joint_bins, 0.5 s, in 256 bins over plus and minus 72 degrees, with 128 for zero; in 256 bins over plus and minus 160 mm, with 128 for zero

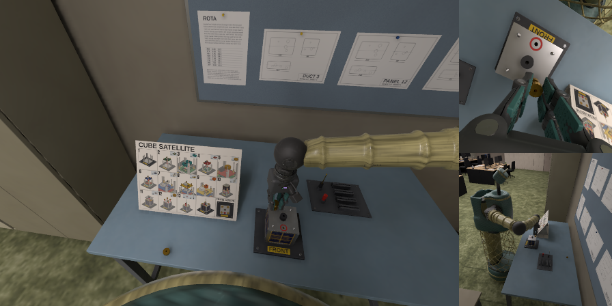R joints 103 34 70 127 91 73 -108, 537 -17 165, 1 1 -100, -34 94 0, 20. Torso joints 715. Base. Camera 129 24 749, 70 22 -68, 30 -95 0

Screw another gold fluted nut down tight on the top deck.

128 129 127 140 124 128 115 26 127 128 128 128
